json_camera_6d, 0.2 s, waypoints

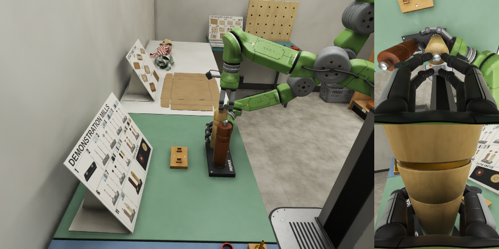R 109 57 1023, -46 54 -71, -89 -27 37, 24, tips 18 -20 146, 18 20 147, -18 20 147, -18 -20 147. L 153 -69 992, -5 85 52, 18 -51 84, 16, tips 19 16 147, 18 -16 147, -18 -12 145, -18 11 146. Base. Camera 1480, 5 -85 -52
{"right": {"position": [0.109, 0.057, 1.023], "rotation": [-0.007, -0.796, -0.605, -0.888, -0.274, 0.370], "gripper": 0.024, "thumb": [0.018, -0.020, 0.146], "index": [0.018, 0.020, 0.147], "middle": [-0.018, 0.020, 0.147], "ring": [-0.018, -0.020, 0.147]}, "left": {"position": [0.153, -0.069, 0.992], "rotation": [-0.982, -0.135, 0.129, 0.180, -0.509, 0.842], "gripper": 0.016, "thumb": [0.019, 0.016, 0.147], "index": [0.018, -0.016, 0.147], "middle": [-0.018, -0.012, 0.145], "ring": [-0.018, 0.011, 0.146]}, "base": [0.000, 0.000, 0.000]}

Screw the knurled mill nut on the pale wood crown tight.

{"right": {"position": [0.109, 0.057, 1.023], "rotation": [-0.007, -0.796, -0.605, -0.888, -0.273, 0.370], "gripper": 0.024, "thumb": [0.018, -0.020, 0.146], "index": [0.018, 0.020, 0.147], "middle": [-0.018, 0.020, 0.147], "ring": [-0.018, -0.020, 0.147]}, "left": {"position": [0.153, -0.069, 0.990], "rotation": [-0.972, -0.160, 0.173, 0.231, -0.501, 0.834], "gripper": 0.001, "thumb": [0.018, 0.006, 0.143], "index": [0.018, -0.003, 0.141], "middle": [-0.018, -0.004, 0.141], "ring": [-0.018, 0.003, 0.141]}, "base": [0.000, 0.000, 0.000]}
